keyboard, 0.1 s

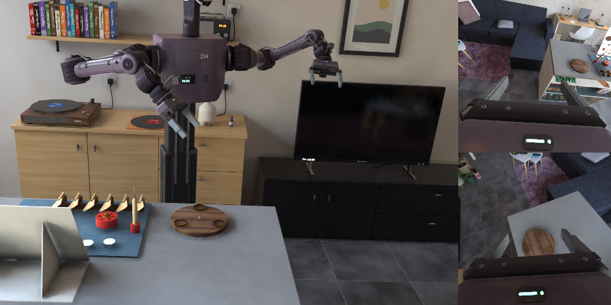R -105 505 1520, 69 70 -18, -27 2 -96, 110. L 447 435 2032, -1 53 -85, -100 -5 -2, 110. Base. Camera 855, 2 36 93, 100 -5 0

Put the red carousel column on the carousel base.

R> a16 f9 s15 k2 e2 j4
